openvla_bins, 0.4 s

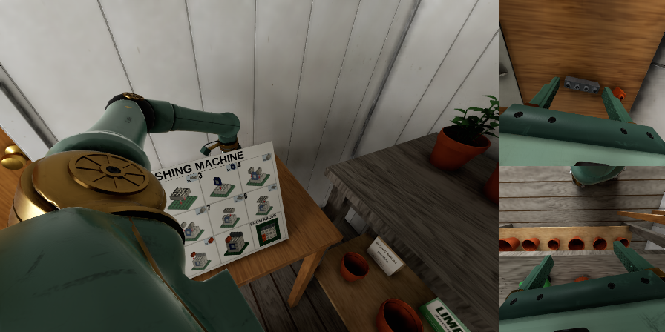R 418 291 171, 0 74 67, -57 -55 61, 110. L -72 22 808, 1 74 67, -24 -65 72, 78. Base. Head 55 42. Camera 1348, 0 -74 -67

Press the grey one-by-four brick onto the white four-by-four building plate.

128 128 128 128 128 128 255 128 133 133 128 127 127 88 128 128 128 128 128
